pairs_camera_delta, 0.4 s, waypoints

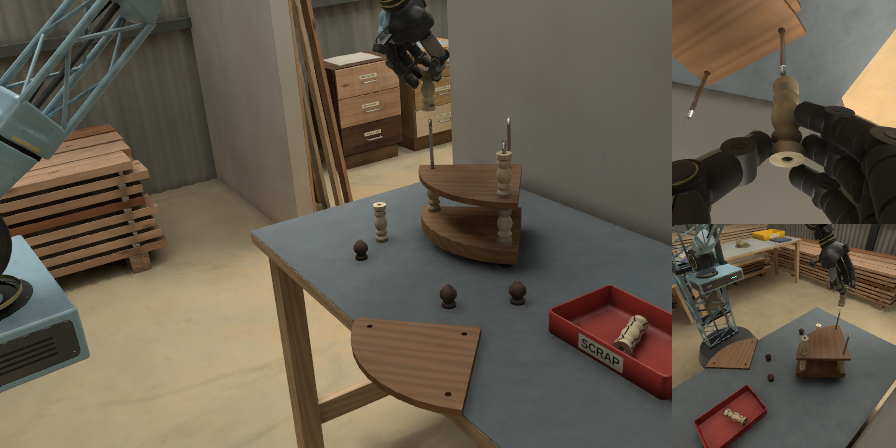R 195 -329 1503, 42 62 66, -68 -27 68, 23, tips 0 -22 176, 30 16 177, 0 25 179, -30 16 177. Base. Camera 684, -10 -91 -39

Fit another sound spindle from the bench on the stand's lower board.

position x=+3 y=+10 z=+4 grip=-15 thumb thumb_x=+0 thumb_y=+5 thumb_z=-1 index index_x=+0 index_y=+0 index_z=+0 middle middle_x=+0 middle_y=-9 middle_z=-3 ring ring_x=+0 ring_y=+0 ring_z=+0 | base forward=+0 left=+0 turn_left=+0.0
